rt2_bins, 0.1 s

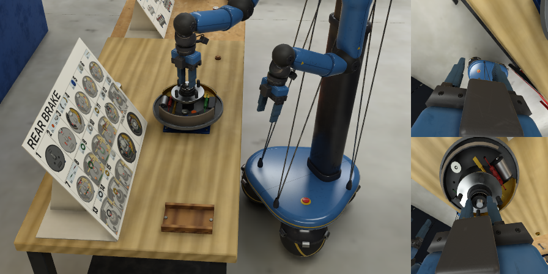R 619 46 1027, 0 0 -100, 50 -87 0, 34. L 402 244 949, 21 2 -98, 9 -100 0, 65. Base. Camera 1225 1487 2038, -33 -70 -63, -90 43 -1

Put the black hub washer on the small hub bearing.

0 127 128 126 128 128 128 255 128 128 128 128 128 128 80 128 128 128
